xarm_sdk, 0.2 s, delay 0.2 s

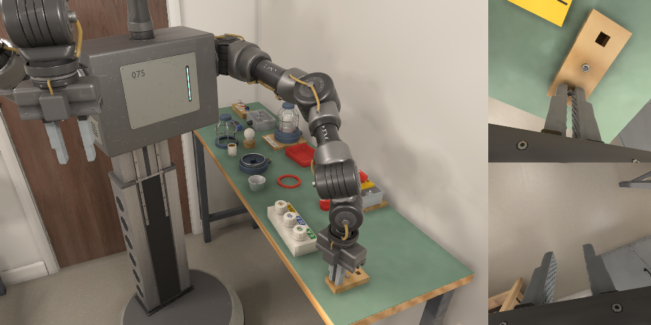R 420 -311 1299, 0 0 -100, 48 88 0, 32. L 642 143 880, 0 0 -100, 100 -3 0, 8. Base. Camera 1007 -431 1585, -68 54 -50, 63 77 -2
right.set_servo_cartesian([420.0, -310.6, 1299.2, 180.0, 0.2, 151.5])
right.set_gripper_position(249)
left.set_servo_cartesian([642.3, 143.3, 880.1, 179.8, 0.0, 88.2])
left.set_gripper_position(59)
base.move(0.0, 0.0, 0.0)

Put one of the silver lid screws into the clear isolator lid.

right.set_servo_cartesian([420.5, -310.4, 1299.1, 180.0, 0.2, 151.6])
left.set_servo_cartesian([639.0, 145.7, 920.6, 180.0, -0.1, 90.9])
left.set_gripper_position(0)
